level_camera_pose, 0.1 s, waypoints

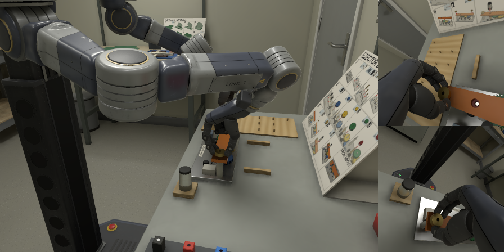R 69 340 601, 0 100 0, -84 0 54, 20, tips 14 28 124, 23 64 125, 6 63 125, -10 40 61, -21 40 56. L 123 342 829, -1 100 -1, -88 -1 -47, 20, tips 15 -30 124, 24 -65 125, 7 -64 125, -10 -40 62, -21 -39 56. Base. Camera 426, -1 42 91, 100 2 0
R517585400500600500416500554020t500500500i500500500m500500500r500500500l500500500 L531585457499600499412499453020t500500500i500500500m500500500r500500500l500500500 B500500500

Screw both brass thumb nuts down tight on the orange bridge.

R517585400500600500429500571006t502509498i499496499m500499500r500500497l500500498 L530585457499600500404499474005t501493498i499506498m500503498r500500497l501499499 B500501500
